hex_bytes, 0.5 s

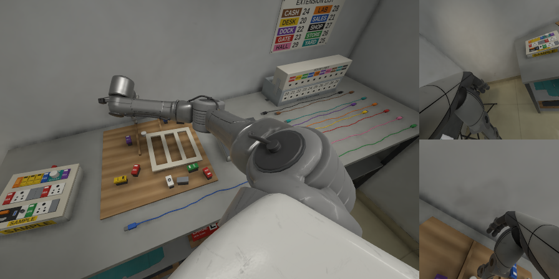R -360 545 689, 1 100 0, -28 0 96, 75, tips 11 6 134, 26 96 136, 7 97 135, -11 44 71. L -616 334 -310, 0 100 0, 79 0 -61, 104, tips 9 10 133, 25 -112 135, 6 -113 135, -11 -113 131. Base. Head -52 46. Camera 642, 1 72 70, 100 -1 0

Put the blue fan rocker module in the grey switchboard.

7E380580080080080046680080080080080080080080080080080080081F8097F18067F78000008008008008008008008008008008008008005142B281A800800
